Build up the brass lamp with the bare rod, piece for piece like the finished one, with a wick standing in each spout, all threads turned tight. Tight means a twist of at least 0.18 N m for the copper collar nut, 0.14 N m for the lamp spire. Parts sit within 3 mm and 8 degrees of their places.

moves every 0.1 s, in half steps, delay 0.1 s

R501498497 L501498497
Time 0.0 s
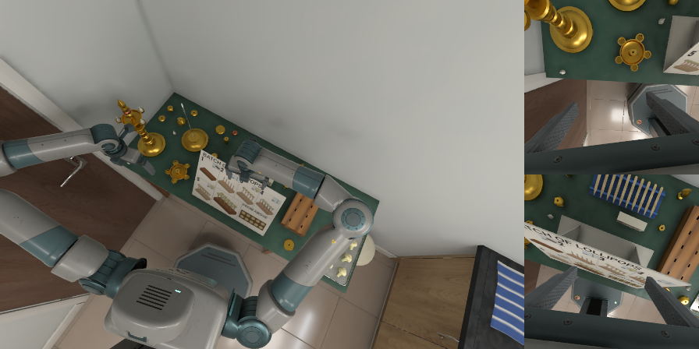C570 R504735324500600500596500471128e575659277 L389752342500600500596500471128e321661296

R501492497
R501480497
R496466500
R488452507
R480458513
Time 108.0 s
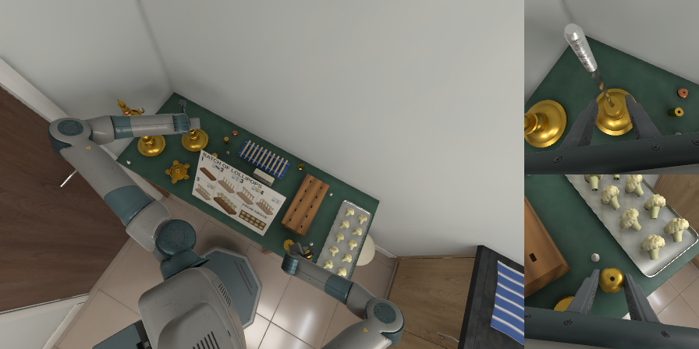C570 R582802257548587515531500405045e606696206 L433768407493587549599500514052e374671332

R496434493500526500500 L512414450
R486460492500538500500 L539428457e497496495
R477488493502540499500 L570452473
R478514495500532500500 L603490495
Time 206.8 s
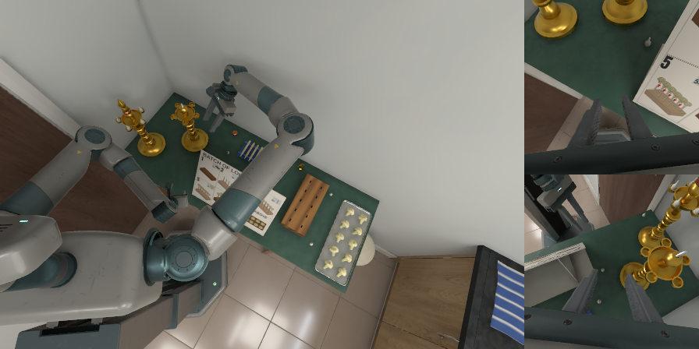C570 R464732384456587476451499587052e538651331 L424789326493587549599500514039e369701343

R581606422497480499500
R567618433499480498500
R553632444499482498500
R541640456500482500500e499564503
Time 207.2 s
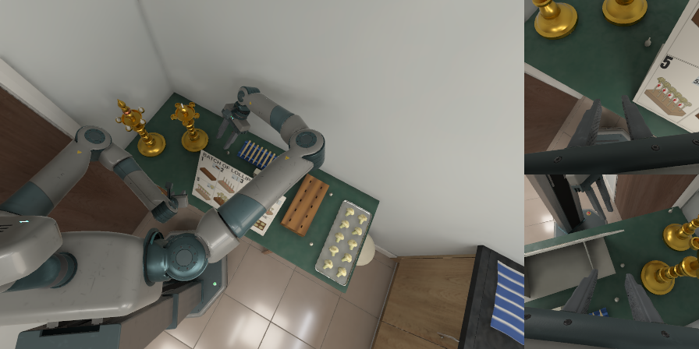C570 R477748372459587471442500582052e547659324 L425789326493587549599500514039e369701343

R533640466500484500500e486564516
R527632472500486500500
R520608479502488499500
R516580483
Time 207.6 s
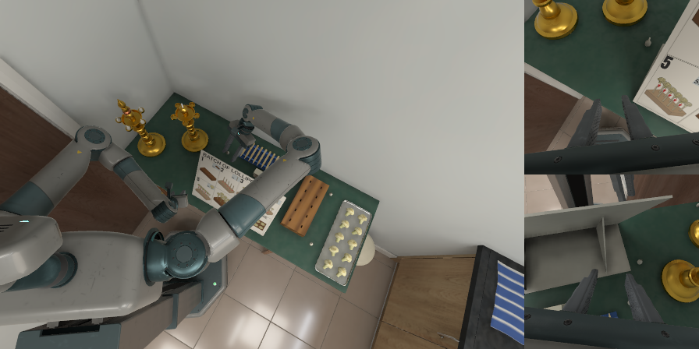C570 R483770366461586467435500576052e546669324 L424789326493587549599500514039e369701343

R507546489
hold
hold
hold
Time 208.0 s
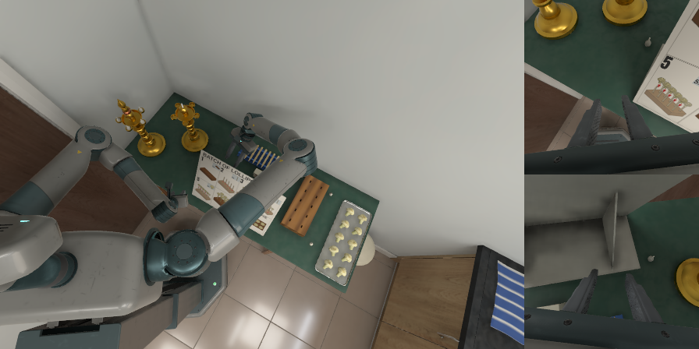C570 R485780364463587466432500574052e545674325 L424789326493587549599500514039e369701343

hold
R498498508498508501493
R496500521497516502500
R495502538496530505500
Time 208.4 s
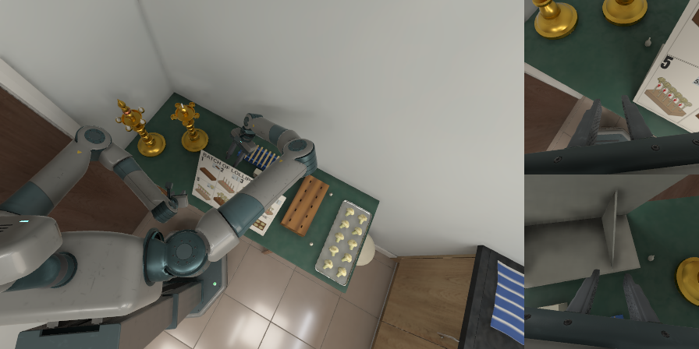C570 R485781365462586467434500575045e545674325 L424789326493587549599500514039e369701343

R494504551496540505500
R493504558495548508500
R493504558496552509500
R493506558496552509500
